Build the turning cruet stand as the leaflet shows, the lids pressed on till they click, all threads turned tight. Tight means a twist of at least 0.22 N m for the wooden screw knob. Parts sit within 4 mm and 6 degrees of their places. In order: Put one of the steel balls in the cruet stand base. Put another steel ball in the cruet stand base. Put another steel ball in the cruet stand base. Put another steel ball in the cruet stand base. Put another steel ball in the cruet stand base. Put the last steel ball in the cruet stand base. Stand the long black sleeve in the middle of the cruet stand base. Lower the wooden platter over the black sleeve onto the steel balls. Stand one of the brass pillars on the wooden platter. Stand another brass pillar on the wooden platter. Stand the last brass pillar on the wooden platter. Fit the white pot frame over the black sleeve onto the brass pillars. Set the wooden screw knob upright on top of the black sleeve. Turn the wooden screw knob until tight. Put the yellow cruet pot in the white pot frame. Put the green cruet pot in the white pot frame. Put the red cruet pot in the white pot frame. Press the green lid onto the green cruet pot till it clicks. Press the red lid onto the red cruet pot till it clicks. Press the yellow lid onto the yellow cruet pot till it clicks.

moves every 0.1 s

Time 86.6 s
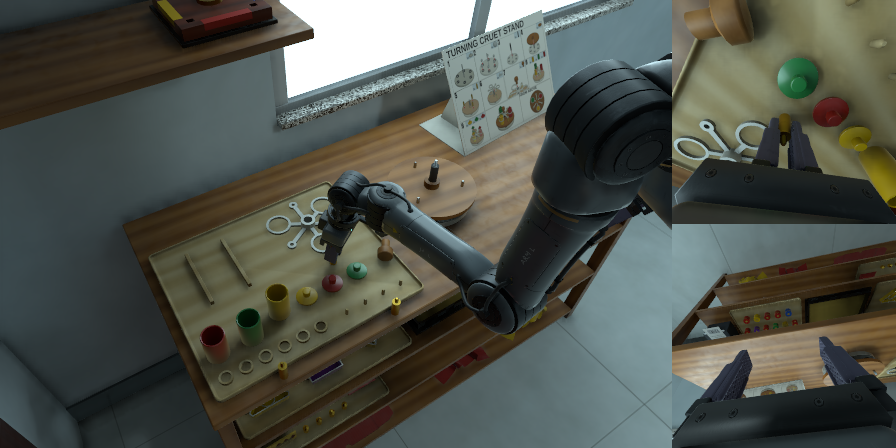C547 R656702448477591535416500446094e726654358 L497727437484598507459500409017e567668367

L505479504500501500500
L513474509500502500500
L528478518500505500500
L540484527500507500500
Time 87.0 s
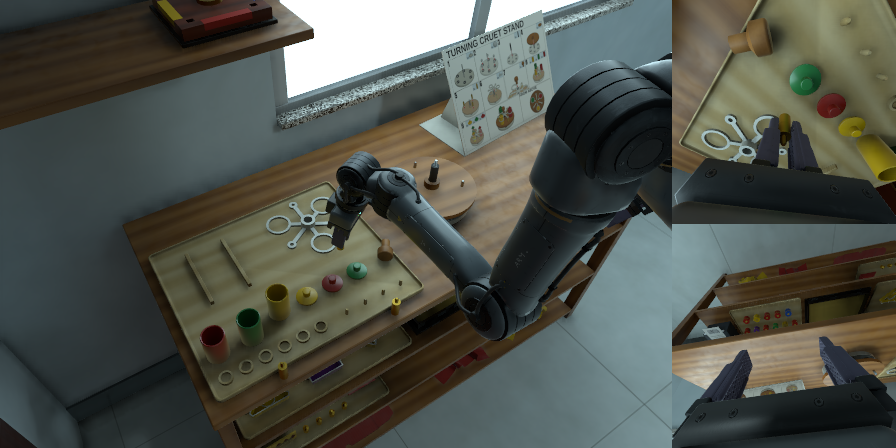C547 R656702448477591535416500446094e726654358 L503717441484598508455500411017e564667364

L548486531500508500500
L551485533500509499500
L551486535500509499500
L552487535500509499500
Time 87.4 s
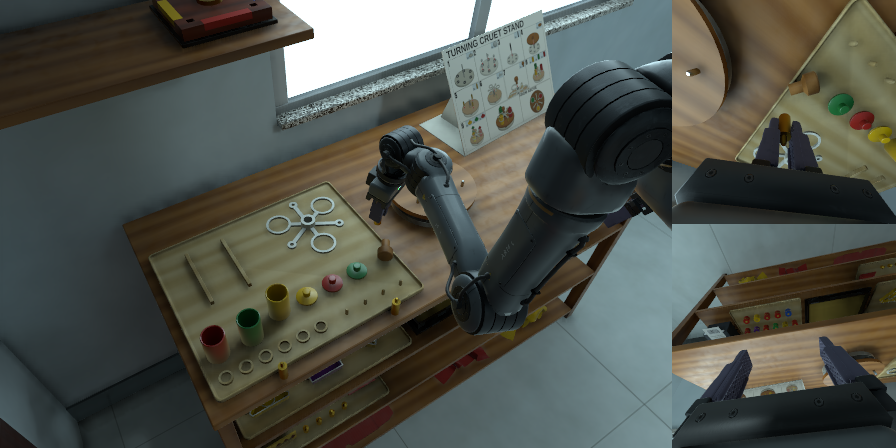C547 R656702448477591535416500446094e726654358 L526711456485598509444499417017e558667366

L552487535500509499500
L552488535500510500500
L551488535500510500500
L552489535501509499500
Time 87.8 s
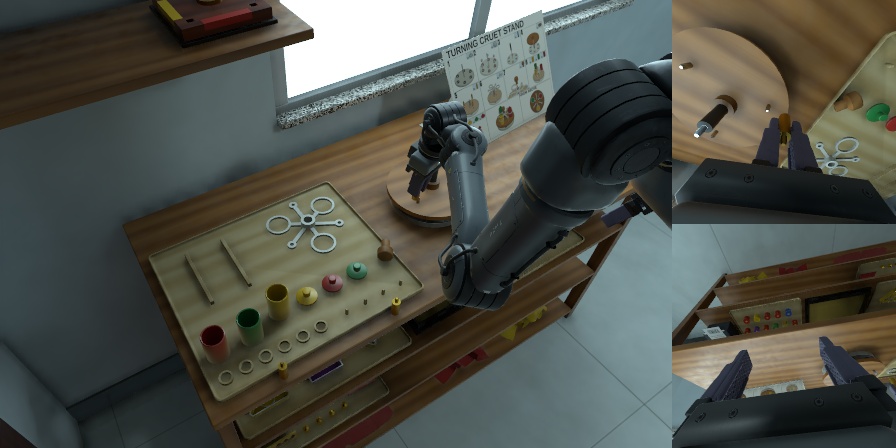C547 R656702448477591535416500446094e726654359 L549706471486598511432499426017e556665377

L553495535501509499500
L552502534500509499500
L547507531500508500500
L540510526501507500500
